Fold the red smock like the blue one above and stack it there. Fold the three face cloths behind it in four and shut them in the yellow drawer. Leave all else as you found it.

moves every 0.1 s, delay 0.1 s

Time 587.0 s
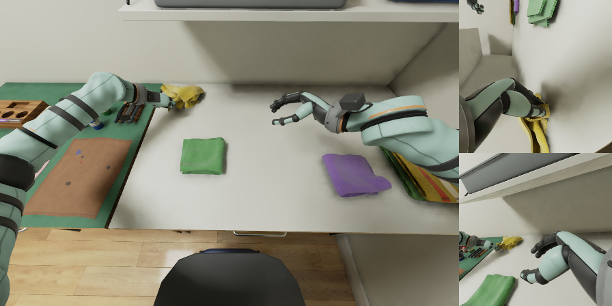C558 R528566320415553507509500600036t513515604i517564606m503564605e624563256 L440601369499581558400502495000t513468606i518456606m507457606e390565277 E500541

L502489492496497497500
L502490493497498497500
L501492494497498498500
L501494496
L500497498
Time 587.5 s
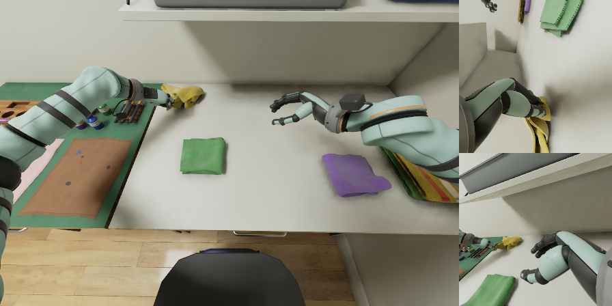C558 R528566320415553507509500600036t513515604i517564606m503564605e624563256 L441597366500585552401506490000t513468606i518456606m507457606e388562276 E500541

hold
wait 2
L506496499499498498500
L512495500498496496500
L515494500497494494500
L517493500496492492500
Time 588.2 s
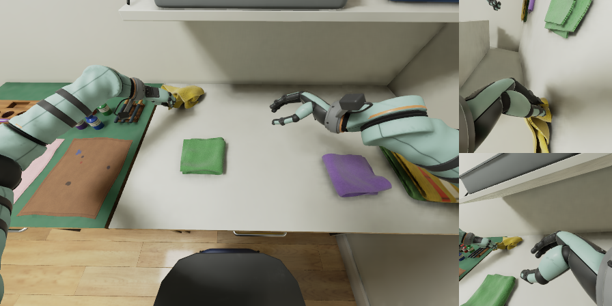C558 R528566320415553508509500600036t513515604i517564606m503564605e624563256 L443596366501586551401509487000t513468606i518456606m507457606e388561277 E500541

L519492500496491491500t504467484
L520492501496491491500
L520493501496491491500
L520492500496491491500
L520492500496491491500
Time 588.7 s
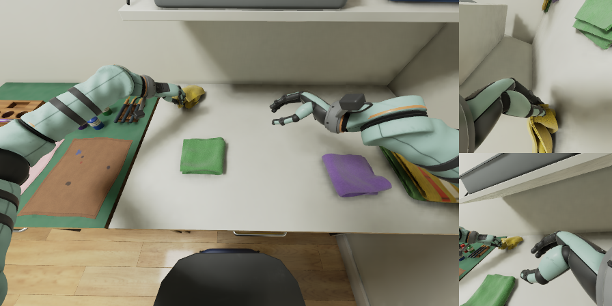C558 R528566320415553508509500600036t513515604i517564606m503564605e624563256 L455593367508590543409524467000t512467606i518456606m507457606e391561280 E500541

L520493500496491491500
L519493501496491492500
L519494501496491492500e508497508
L519496501495491492500
L519496502495491492500
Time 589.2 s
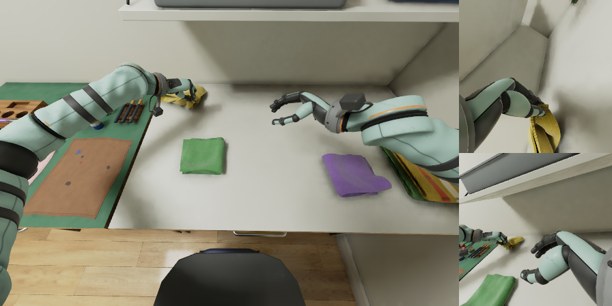C558 R528566320415553508509500600036t513515604i517564606m503564605e624563256 L465590367515591538419534451000t512467606i518456606m507457606e394559283 E500541

L519497502495491492500
L518498501494491492500
L518498502494491492500
L518498502495491492500
L518497502495491492500
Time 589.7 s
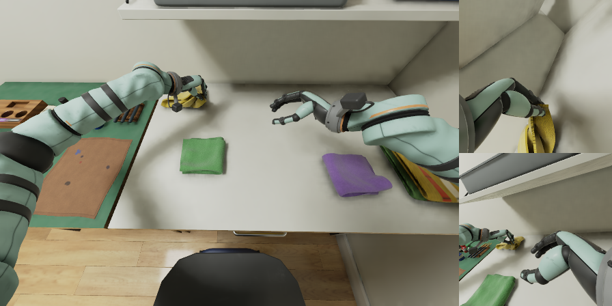C558 R528566320415553508509500600036t513515604i517564606m503564605e624563256 L476590369523592531435538434000t512467606i519456606m507457606e400560287 E500541

L518497502494491492500
L518498502494491492500
L516498502495491493500
L513498501496492494500
L511498500497495496500
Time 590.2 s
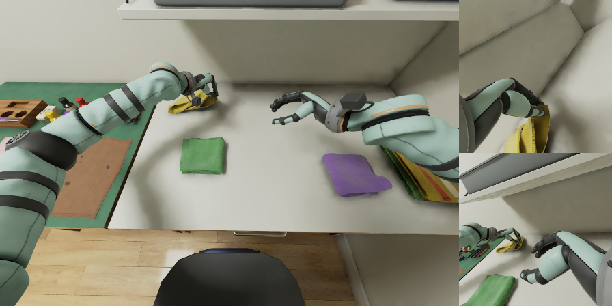C558 R528566320415553508509500600036t513515604i517564606m503564605e624563255 L486589370532591525453538420000t511467606i519456606m507456606e408564290 E500541

L507498499499498498500
hold
hold
hold
hold
B496497500
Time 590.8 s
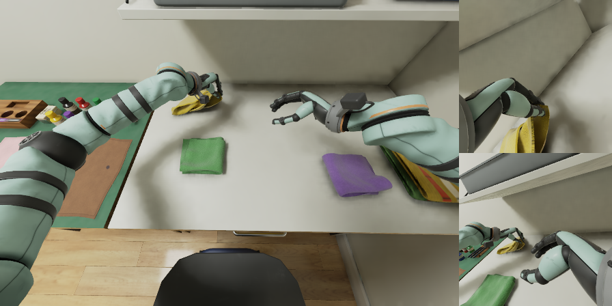C558 R528566320415552508509500600036t513515604i517564606m503564605e624563255 L489589371534591524459538417000t511467606i519456606m507456606e410565291 E500541

B486489500
B476480501
B467472501
B460467500
L502498498500499500500 B456464500
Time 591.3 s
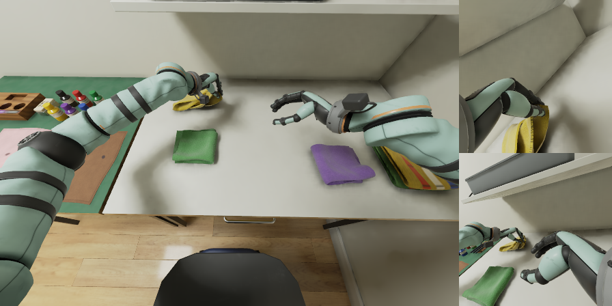C558 R528565319415553508509500600036t513515604i517564606m503564605e623562257 L490589370534591524458538417000t511467606i519456606m507456606e409565292 E500541

B455464501
B457465501
B463469500
B471476500
B480484500
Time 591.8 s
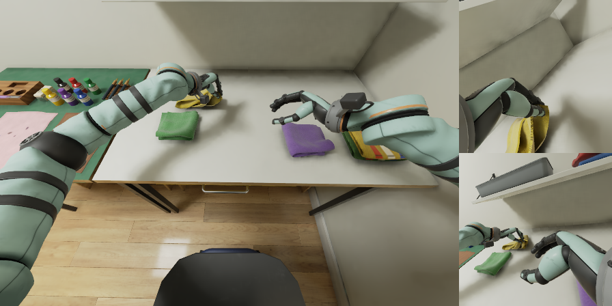C558 R527566321415552508509500600036t513515604i517564606m503564605e621563258 L489589371534591525459538417000t511467606i519456606m507456606e408565293 E500541

hold
hold
hold
hold
hold
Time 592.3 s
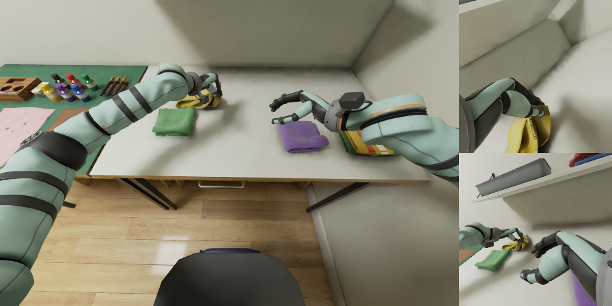C558 R528566320415553507509500600036t513515604i517564606m503564605e624563255 L489590371534591524459537417000t511467606i519456606m507456606e411565290 E500541

hold
hold
hold
hold
hold
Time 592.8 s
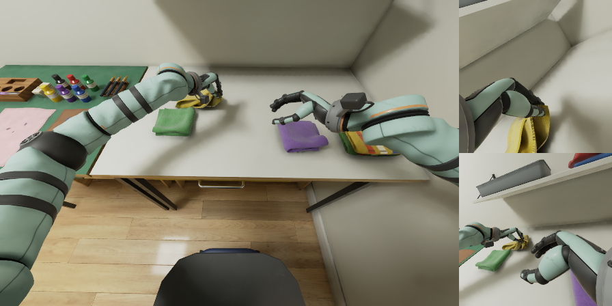C558 R528566320415552507509500600036t513515604i517564606m503564605e624563255 L489589371534591524459538417000t511467606i519456606m507456606e410565291 E500541

L503492499499499498500
L506486500498498496500
L508483501498497494500
L508481502497497493500
L509480502496497492500
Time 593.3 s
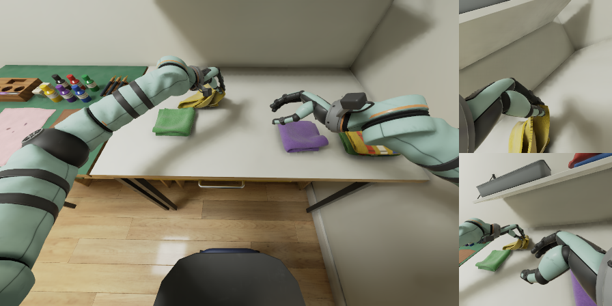C558 R528566320415552508509500600036t513515604i517564606m503564605e624563255 L493584371539589523465538414000t511467606i519456606m507456606e412564292 E500541

L510478502497496491500
L511477502497496491500
L510478502497496492500
L509478501497496492500
L508477499496497492500
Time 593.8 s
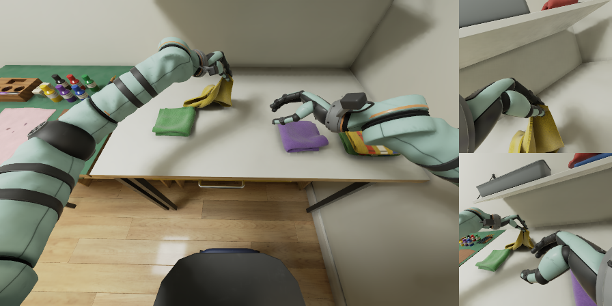C558 R528566320415552508509500600036t513515604i517564606m503564605e624563255 L499571373553583520478536409000t511467606i519456606m507456606e417560294 E500541

L506476498496497492500
L504476497496497492500
L502475495495498492500
L501475494495498493500
L500475494495498493500
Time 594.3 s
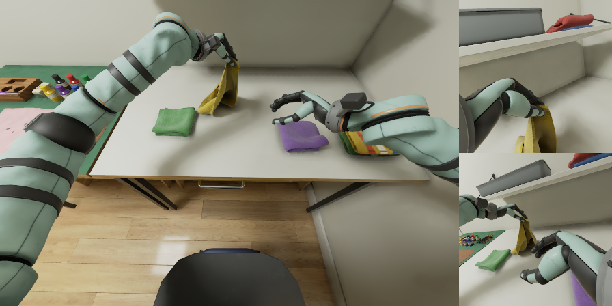C558 R528566320415552508509500600036t513515604i517564606m503564605e624563255 L502559372563576515486530406000t511467606i519456606m507456606e418557295 E500541

L500475494495498493500
L501475494495498492500
L501475494495498492500
L500475494495498493500
L500476493496499493500
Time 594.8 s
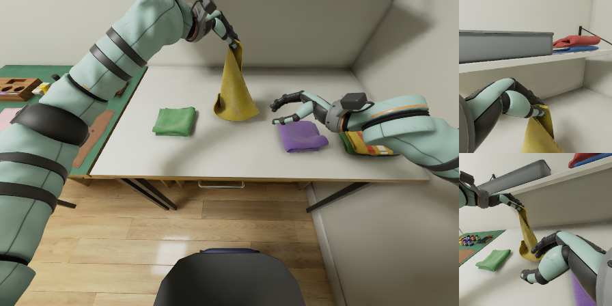C558 R528566320415552507509500600036t513515604i517564606m503564605e624563255 L503546369573568511494522403000t511467606i519456606m507456606e418552296 E500541

L498476493496499492500
L497476492495498492500
L495477491494499493500
L493478490494500493500
L492479489494500493500
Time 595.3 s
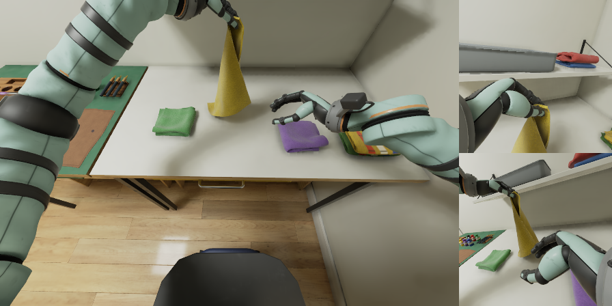C558 R528566320415552507509500600036t513515604i517564606m503564605e624563255 L502534365581558506499512401000t511467606i519456606m507456606e417548296 E500541

L491479489495500493500
L491478488495500493500
L491480488495500493500
L490482488496500493500
L489485487497500494500
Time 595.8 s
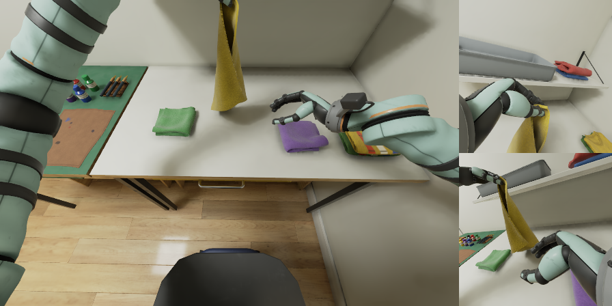C558 R528566320415552507509500600036t513515604i517564606m503564605e624563255 L498523359588547501500502400000t511467606i519457606m507456606e412544295 E500541

L489488488498501495500
L491490490499501496500
L495495494
hold
hold
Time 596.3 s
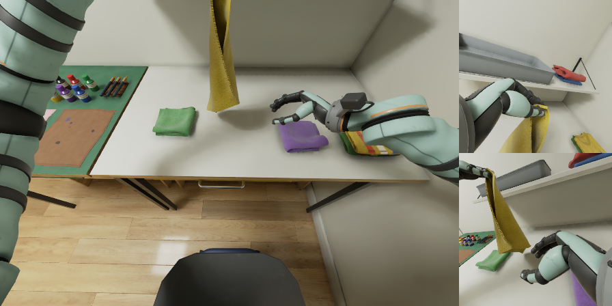C558 R528566320415552508509500600036t513515604i517564606m503564605e624563256 L494518355591541500500500400000t511467606i519456606m507456606e407544292 E500541

hold
hold
hold
hold
hold
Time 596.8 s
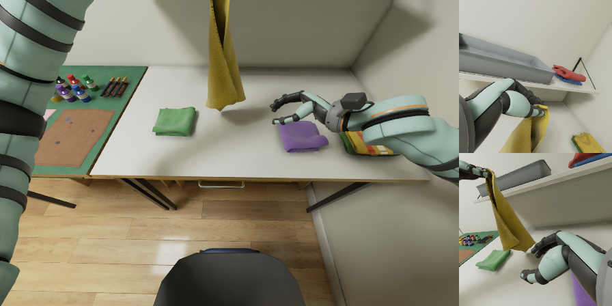C558 R528566320415552508509500600036t513515604i517564606m503564605e624563256 L494518355591541499500500400000t511467606i519456606m507456606e407544292 E500541

hold
hold
hold
hold
hold
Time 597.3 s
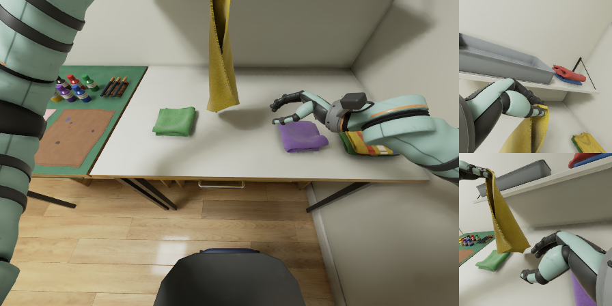C558 R528566320415552508509500600036t513515604i517564606m503564605e624563256 L494518355591541499500500400000t511467606i519456606m507456606e407544292 E500541

hold
hold
hold
hold
hold
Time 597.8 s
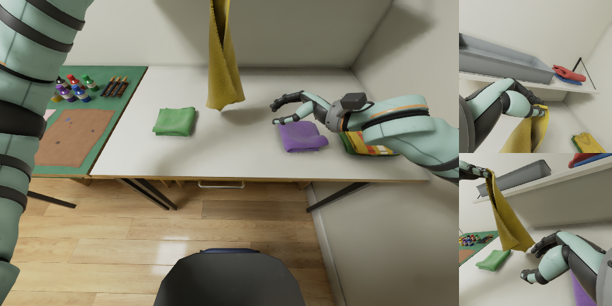C558 R528566320415552508509500600036t513515604i517564606m503564605e624563256 L494518355591541499500500400000t511467606i519456606m507456606e407544292 E500541

hold
hold
hold
hold
hold
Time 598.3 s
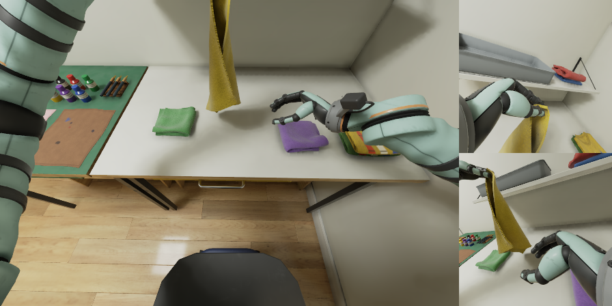C558 R528566320415552508509500600036t513515604i517564606m503564605e624563256 L494518355591541499500500400000t511467606i519457606m507456606e407544292 E500541

hold
hold
hold
hold
hold
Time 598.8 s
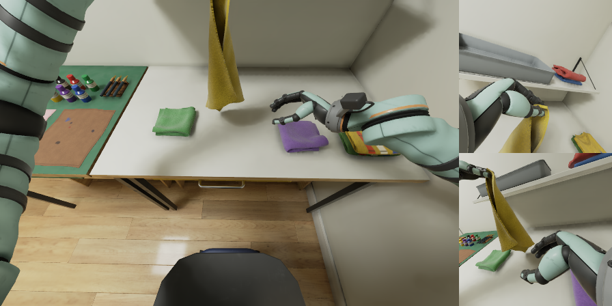C558 R528566320415552508509500600036t513515604i517564606m503564605e624563256 L494518355591541499500500400000t511467606i519457606m507456606e407544292 E500541

hold
hold
hold
hold
hold
